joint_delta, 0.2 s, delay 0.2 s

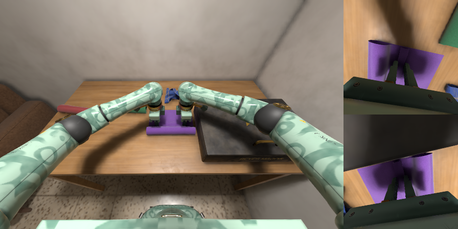R joints 78 15 -84 74 101 -103 0, 543 -69 20, 0 -1 -100, -100 0 0, 18. L joints 70 15 -71 76 96 -113 2, 541 80 20, 0 1 -100, 100 0 0, 18. Torso joints 279. Base. Head 0 50. Camera 168 0 530, 64 0 -77, 0 -100 0

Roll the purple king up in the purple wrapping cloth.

R529506504519539468523500 L529507500520545466531500 B500500500 E499500
